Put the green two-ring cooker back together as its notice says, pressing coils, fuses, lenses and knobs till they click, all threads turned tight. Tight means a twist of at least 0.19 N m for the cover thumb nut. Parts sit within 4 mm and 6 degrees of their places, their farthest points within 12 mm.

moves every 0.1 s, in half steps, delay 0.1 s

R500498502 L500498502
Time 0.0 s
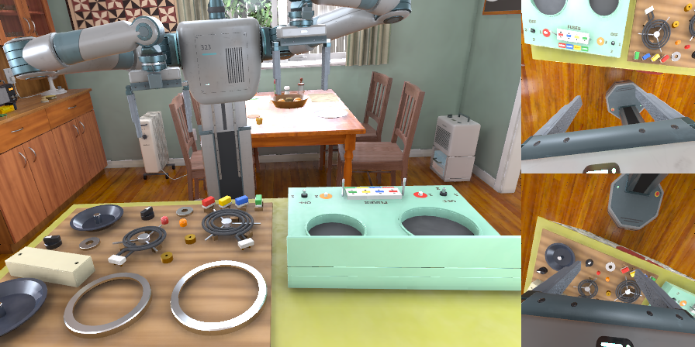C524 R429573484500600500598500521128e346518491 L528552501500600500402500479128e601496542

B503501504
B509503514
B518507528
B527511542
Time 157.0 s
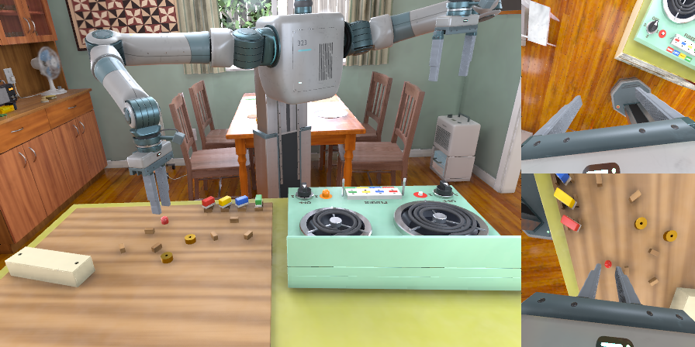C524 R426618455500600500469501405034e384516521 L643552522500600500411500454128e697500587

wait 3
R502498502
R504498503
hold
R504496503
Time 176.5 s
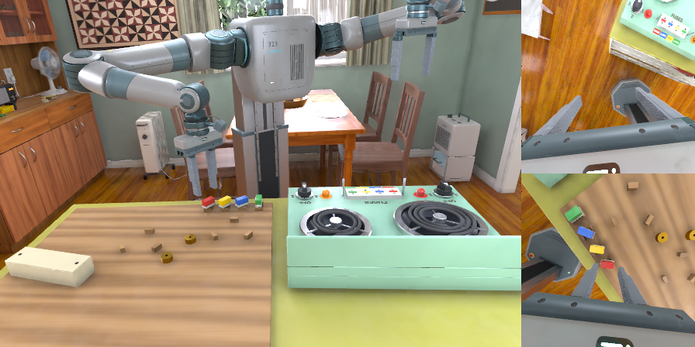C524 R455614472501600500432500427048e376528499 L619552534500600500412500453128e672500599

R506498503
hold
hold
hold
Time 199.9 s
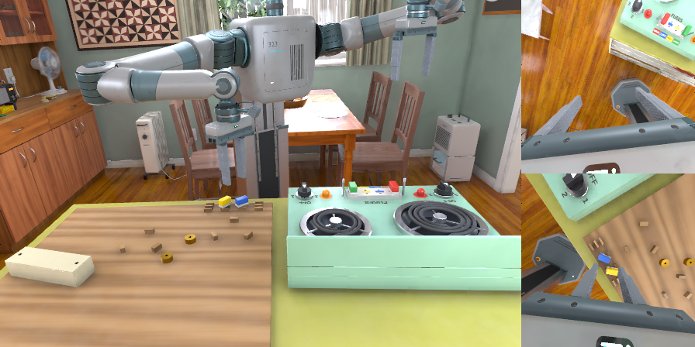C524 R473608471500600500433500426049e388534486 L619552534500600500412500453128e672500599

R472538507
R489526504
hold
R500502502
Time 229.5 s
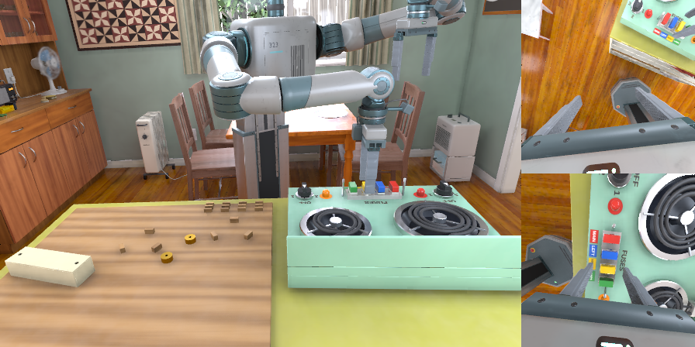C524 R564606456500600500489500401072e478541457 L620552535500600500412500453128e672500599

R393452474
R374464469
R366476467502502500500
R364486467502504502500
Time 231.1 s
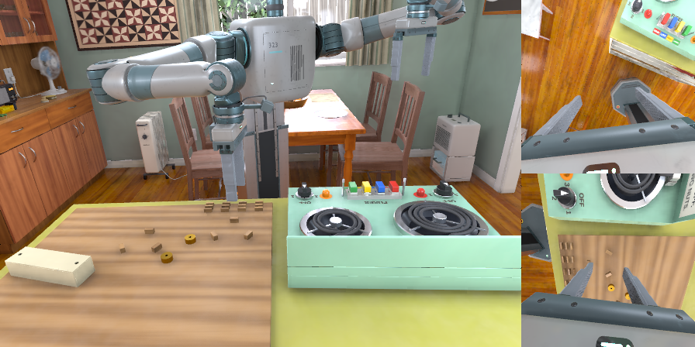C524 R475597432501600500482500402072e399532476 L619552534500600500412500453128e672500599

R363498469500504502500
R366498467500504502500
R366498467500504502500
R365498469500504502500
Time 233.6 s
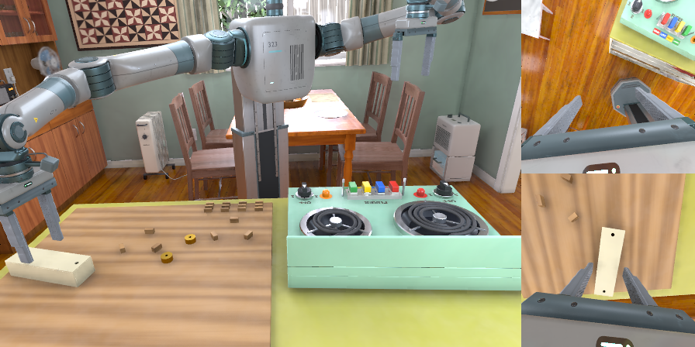C524 R374613406500600500474500404072e384532490 L619552534500600500412500453128e672500599

hold
R505496505
hold
hold
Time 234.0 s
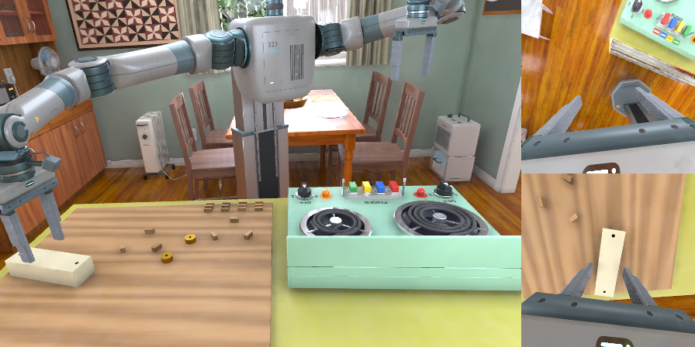C524 R375613406500600500474500404072e384532490 L619552534500600500412500453128e672500599

hold
R500514502
R500530502
R500538502
R502532502
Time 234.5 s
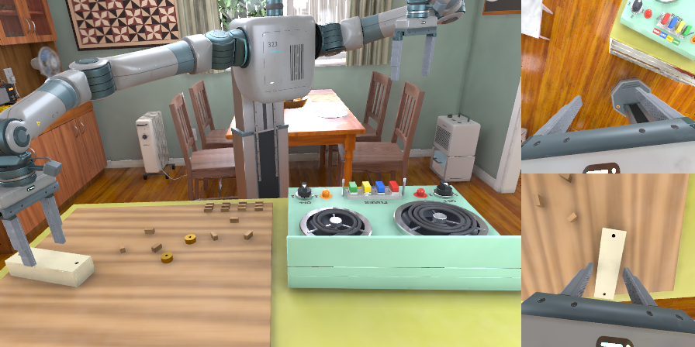C524 R375617406500600500474500404072e385533489 L619552534500600500412500453128e672500599

R502526502
R502524502
R500524502
R501522504
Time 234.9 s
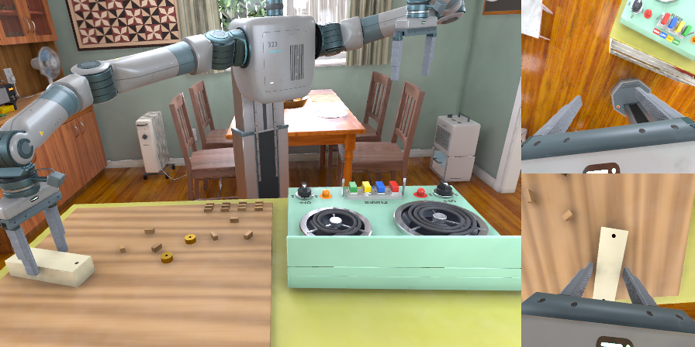C524 R375622406500600500474500404072e386535488 L619552534500600500412500453128e672500599

R502514502
hold
hold
hold
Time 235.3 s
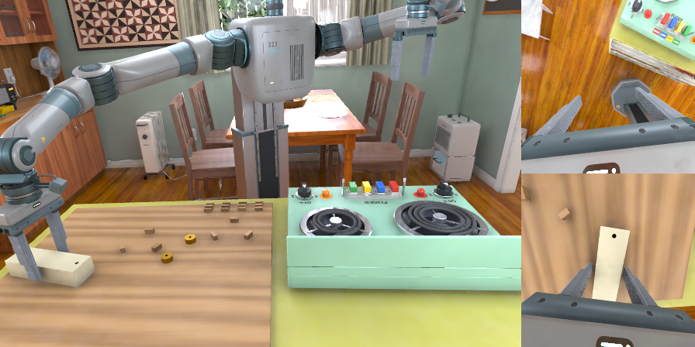C524 R375624406500600500474500404072e386536488 L619552534500600500412500453128e672500599

R499496504500500500460
R499496504500500500460
R499498504500500500460
R502498502498500500490
R502498502498500500490
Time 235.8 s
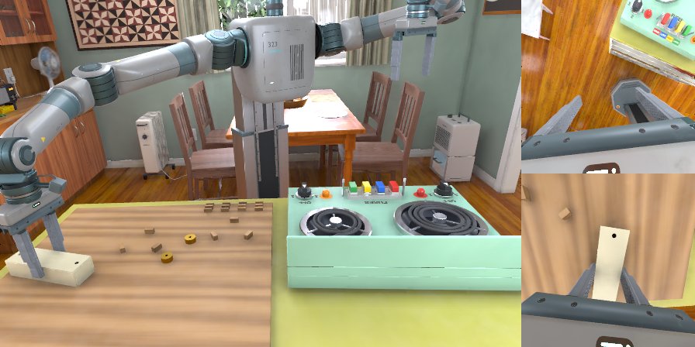C524 R375624406500600500474500404055e386536488 L619552534500600500412500453128e672500599

R502498502500500500490
hold
hold
hold
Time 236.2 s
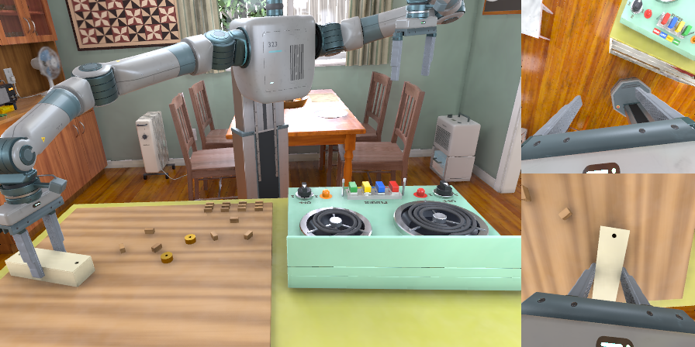C524 R375624406500600500474500404055e386536488 L619552534500600500412500453128e672500599

hold
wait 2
R503486505
R511472506
R539456511
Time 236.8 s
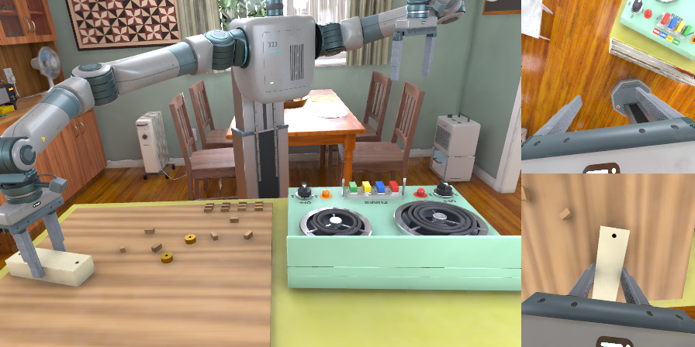C524 R375623406500600500474500404055e385536489 L619552534500600500412500453128e672500599

R570450519
R600450529500498500500
R618456534500496500500
R628464534
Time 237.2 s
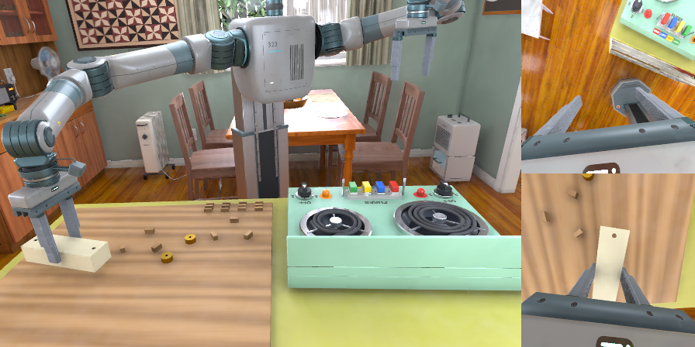C524 R390615410499600500475500403055e381531493 L619551534500600500412500453128e672500599

R632470534500496498500
R634474535
R634476537500496498500
R634478537
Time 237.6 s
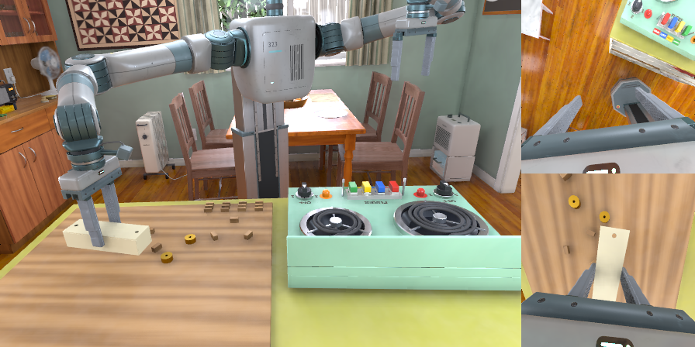C524 R413611416499600500476500403055e380530494 L619552534500600500412500453128e672500599

R634478537500496498500e524500470
R634480537e531506465
R636480535500496498500e538508458
R634480535500496500500e545512453
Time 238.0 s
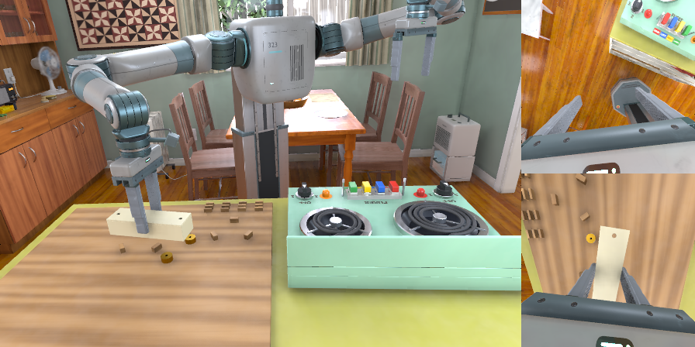C524 R437608422500600500478500402055e384531489 L619552534500600500412500453128e672500599

R634480535500494500500e552510449
R634478537
R632478536502496498500
R632480536502496498500
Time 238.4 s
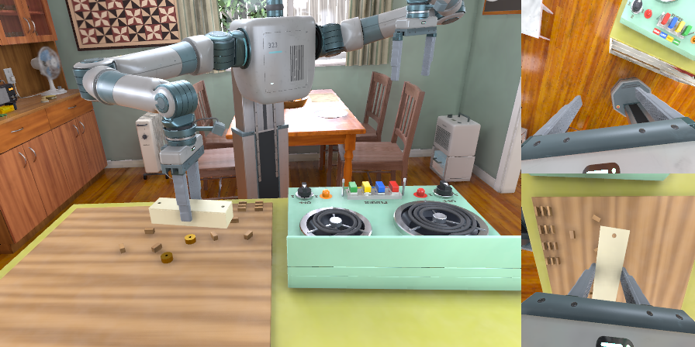C524 R460605428499600500481500402055e393533481 L619552534500600500412500453128e672500599

R632480536500494500500
R634480537
R634480535500496500500
R634480535500496498500
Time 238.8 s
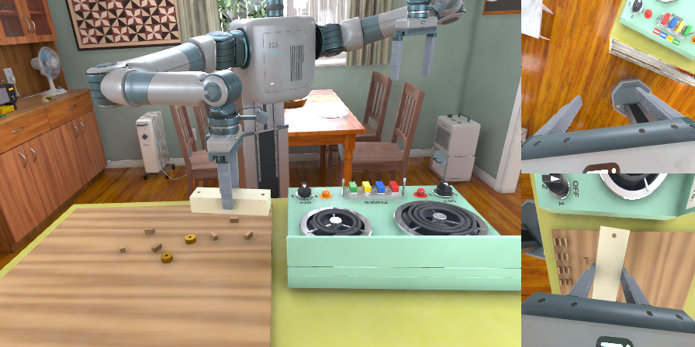C524 R483602434499600500484500401055e407535471 L619552534500600500412500453128e672500599

R632480534500494498500e599502447
R632478536
R632478536500496500500
R632480536500496500500
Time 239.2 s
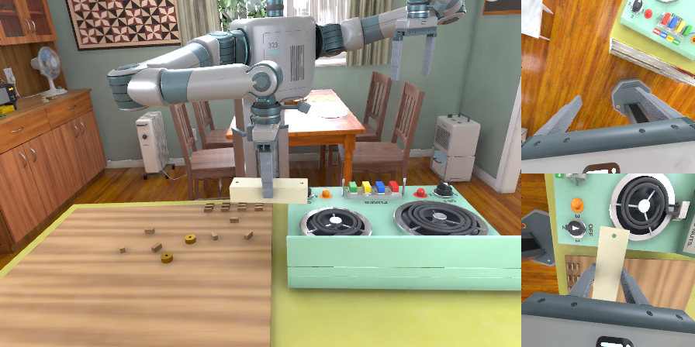C524 R507598440499600500486500401055e425536462 L619552534500600500412500453128e672500599

R632480534500496500500
R632480534500496500500
R632480534500496498500
R632480536498496498500
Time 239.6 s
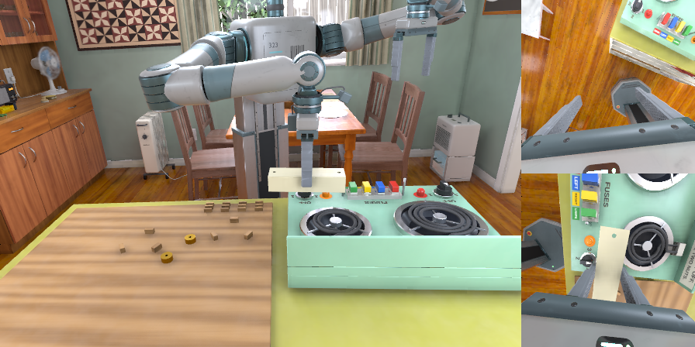C524 R530596446499600501489501401055e447536456 L619552534500600500412500453128e672500599

R632482536498496498500
R632484536
R630488534500496500500
R622492533
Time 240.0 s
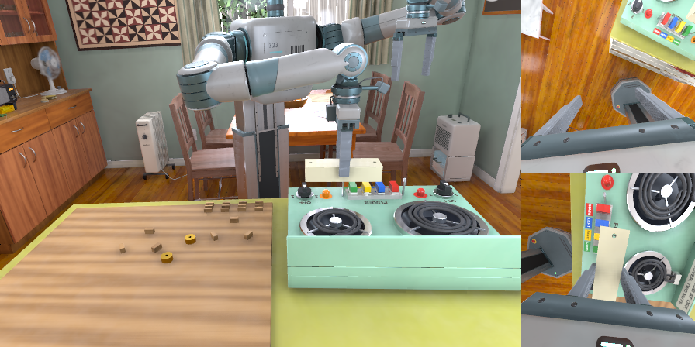C524 R554593452499600501491501400055e470535455 L619552535500600500412500453128e672500599

R610500530
R581508523
R550514515
R523510506
